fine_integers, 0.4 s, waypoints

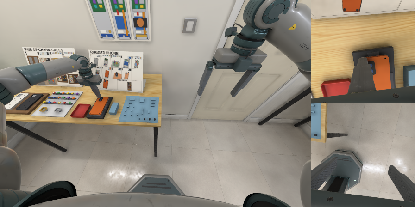R 466 -235 1088, 0 0 -100, 0 -100 0, 128. L 660 448 848, 0 0 -100, 1 -100 0, 0. Base. Camera 132 4 1381, 66 3 -75, 5 -100 0
46609,-23481,108843,-31388,3,11,12800,65980,44846,84840,-31380,-113,-20,0,0,0,0

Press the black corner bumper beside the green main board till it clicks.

46687,-23452,108826,-31392,0,17,12800,65984,44894,85224,-31392,-106,8,0,4,-3,-4
